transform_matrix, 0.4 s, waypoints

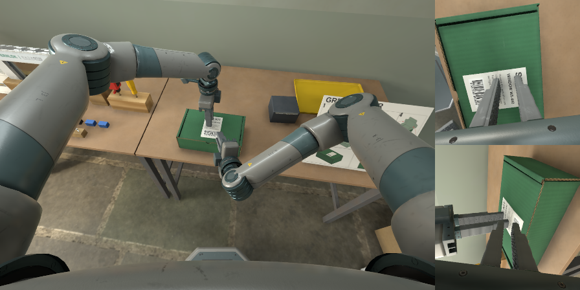R 571 -8 124, 90 18 -39, -41 8 -91, 14. L 682 33 93, 0 0 -100, 99 -16 0, 26. Base. Head 0 56. Camera 125 1 739, 56 0 -83, 0 -100 0
right matrix: 0.133 -0.411 0.902 0.571 -0.981 0.077 0.180 -0.008 -0.144 -0.908 -0.392 0.124; gripper: 0.014
left matrix: 0.162 0.987 0.001 0.682 0.987 -0.162 -0.001 0.033 -0.001 0.001 -1.000 0.093; gripper: 0.026
base: 0.000 0.000 0.000
head: -0.001 0.978

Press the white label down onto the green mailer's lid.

right matrix: 0.280 -0.496 0.822 0.557 -0.927 0.082 0.365 -0.057 -0.248 -0.865 -0.436 0.145
left matrix: 0.163 0.987 -0.003 0.677 0.987 -0.163 0.003 0.009 0.002 -0.003 -1.000 0.100; gripper: 0.027
head: -0.001 0.977
